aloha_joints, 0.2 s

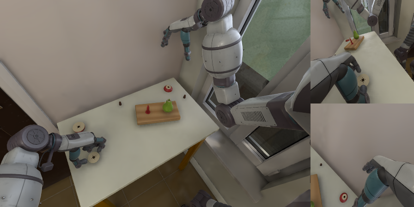R joints 42 20 15 130 25 -115 2, 593 -360 278, 0 0 -100, 100 0 0, 119, tips 21 -14 152, 30 130 154, 6 130 155. L joints 57 48 -52 99 93 -75 -51, 554 174 23, -25 0 -97, 0 100 0, 30, tips 24 -23 134, 24 -93 136, 9 -54 93. Torso joints 489. Camera 229 197 723, 38 -47 -79, -72 -69 6
[0.994, 0.834, -0.904, 1.727, 1.628, -1.314, -0.895, 0.25, 0.024, -0.023, 0.134, 0.024, -0.093, 0.136, 0.009, -0.054, 0.093, 0.726, 0.341, 0.259, 2.270, 0.438, -2.007, 0.034, 1.00, 0.021, -0.014, 0.152, 0.030, 0.130, 0.154, 0.006, 0.130, 0.155, 0.489]

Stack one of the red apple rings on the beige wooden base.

[0.990, 0.831, -0.906, 1.724, 1.625, -1.310, -0.898, 0.25, 0.024, -0.023, 0.134, 0.024, -0.094, 0.136, 0.009, -0.054, 0.093, 0.726, 0.341, 0.259, 2.270, 0.438, -2.007, 0.034, 1.00, 0.021, -0.014, 0.152, 0.030, 0.130, 0.154, 0.006, 0.130, 0.155, 0.489]
